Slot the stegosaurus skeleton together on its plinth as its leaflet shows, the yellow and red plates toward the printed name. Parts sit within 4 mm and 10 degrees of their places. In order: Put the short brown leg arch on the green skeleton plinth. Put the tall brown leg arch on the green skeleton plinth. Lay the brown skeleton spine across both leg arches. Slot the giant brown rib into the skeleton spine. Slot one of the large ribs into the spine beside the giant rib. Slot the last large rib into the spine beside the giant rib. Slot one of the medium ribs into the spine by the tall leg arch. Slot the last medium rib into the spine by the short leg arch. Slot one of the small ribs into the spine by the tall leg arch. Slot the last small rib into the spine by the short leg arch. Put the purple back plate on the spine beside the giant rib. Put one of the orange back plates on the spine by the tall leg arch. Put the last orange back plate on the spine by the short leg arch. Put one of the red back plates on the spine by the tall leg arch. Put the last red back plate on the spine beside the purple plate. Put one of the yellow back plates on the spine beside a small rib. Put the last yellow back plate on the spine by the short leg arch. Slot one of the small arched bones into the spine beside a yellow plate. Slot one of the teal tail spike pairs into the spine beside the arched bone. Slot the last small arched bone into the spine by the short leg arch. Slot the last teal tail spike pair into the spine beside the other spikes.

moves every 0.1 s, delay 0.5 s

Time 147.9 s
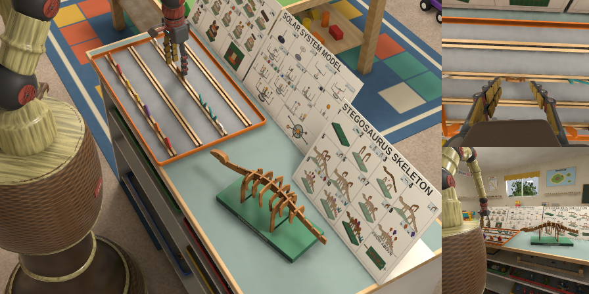C547 R461846659500600500555500417070e420697606

R499505499
R499502499
hold
hold
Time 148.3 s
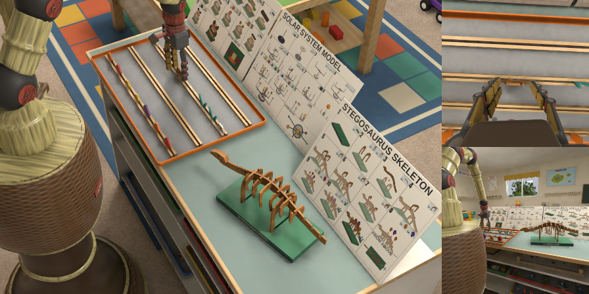C547 R461852659500600500555500417070e421701608

R499498499500500500474
hold
hold
hold
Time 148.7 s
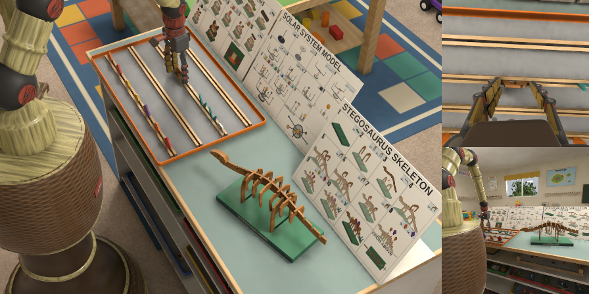C547 R461854659500600500555500417070e422702608

hold
hold
hold
hold
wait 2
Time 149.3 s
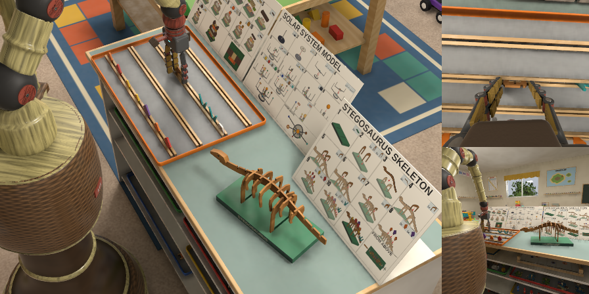C547 R461854659500600500555500417057e422702608

R499489499
R499480499
R501471495500502500500
R504469487500504500500
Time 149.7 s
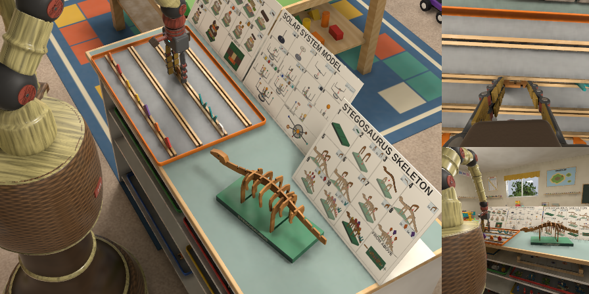C547 R461854659500600500555500417055e422702608

R510472475500507500500
R514480462500510500500
R518486453500513500500
R519487449499515500500
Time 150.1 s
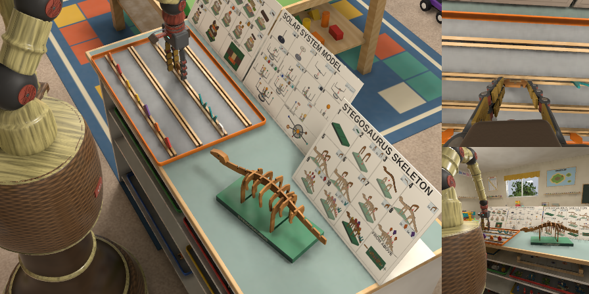C547 R462846658501600500554500416055e420697606

R519486448499515500500
R519486449499515500500
R520486449499515500500
R520487448499514500500
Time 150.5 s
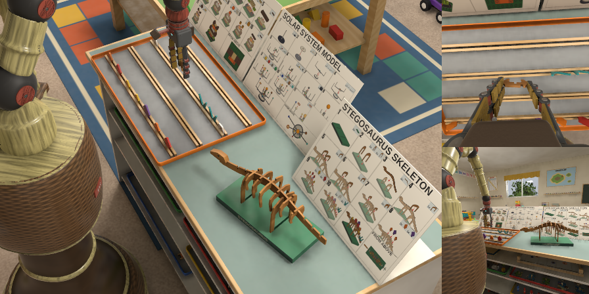C547 R467839644501600501543501410055e422689595

R520487448499514500500
R519487448498515500500
R520486448498515500500
R519487448499515500500
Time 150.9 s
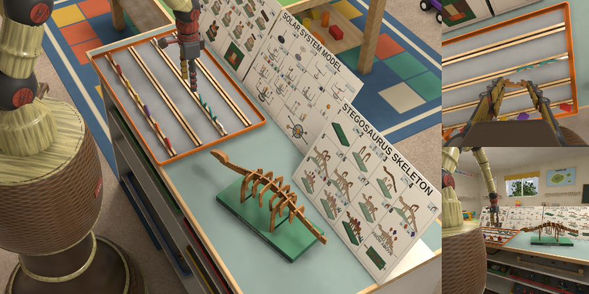C547 R476834623500600501521501402055e425683582

R520487448499515500500
R520486448499515500500
R520486448499514500500
R520487448499514499500
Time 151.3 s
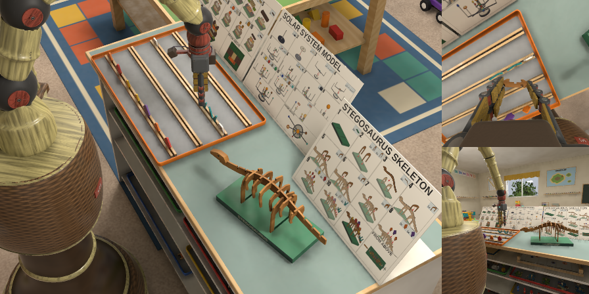C547 R486829599500600500497500400055e427678570

R521487448499515499500
R521486448499515500500
R520486448499515500500
R520486448498515500500
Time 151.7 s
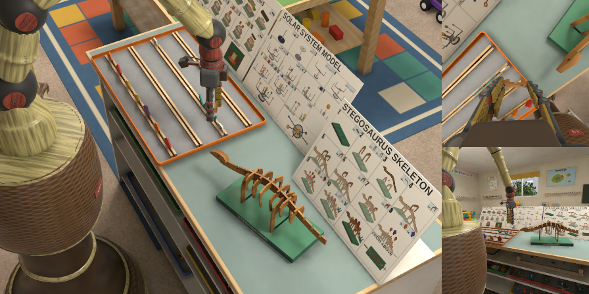C547 R495824577499600501476501403055e429676557

R520487448498515500500
R520487449499514500500
R518491454499513500500
R514496462499511500500
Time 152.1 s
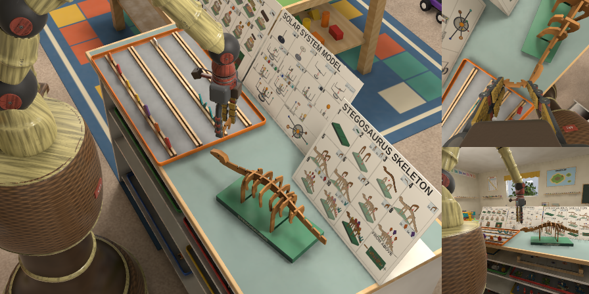C547 R503819558499600501458501409055e431675546

R509508475499507499500
R504519486499504499500
R501522494
R500518498
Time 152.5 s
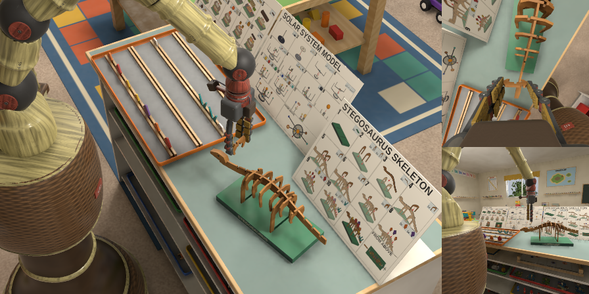C547 R512815535499600500438500421055e434675537

R499511499
R499505499
R498501499
hold
